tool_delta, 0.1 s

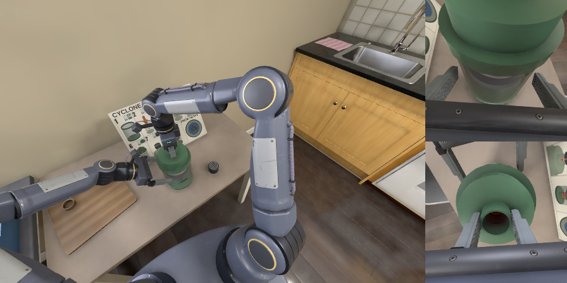R -161 527 406, 0 100 -1, -36 1 93, 43. L -211 636 380, 72 57 39, 47 0 -88, 110. Base. Camera 748, 0 76 65, 100 0 0

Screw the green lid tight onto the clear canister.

R499501505499500555492 L500500500 B500500500
